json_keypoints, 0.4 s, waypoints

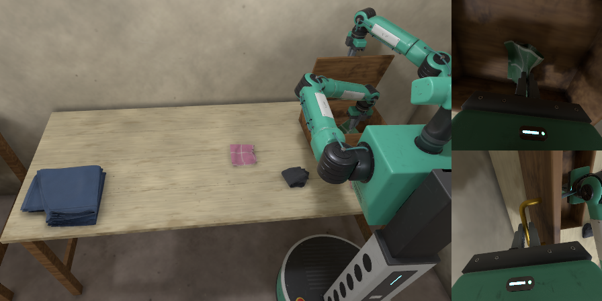R 772 -42 369, 0 0 -100, -100 -5 0, 10. L 578 -85 93, -1 5 -100, 7 -100 -5, 4. Base. Camera -552 677 1169, 67 -6 -74, -6 -100 3
{"right": {"points": [772.3, -41.7, 488.6, 786.6, -40.8, 368.5, 756.9, -42.4, 368.6]}, "left": {"points": [579.2, -90.8, 212.9, 579.1, -97.0, 92.5, 577.4, -73.0, 93.7]}, "base": [0.0, 0.0, 0.000]}

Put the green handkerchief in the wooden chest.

{"right": {"points": [772.0, -42.3, 490.6, 785.1, -41.3, 370.5, 758.0, -42.8, 370.6]}, "left": {"points": [581.0, -124.8, 190.6, 580.7, -127.0, 70.0, 579.1, -104.6, 71.7]}}
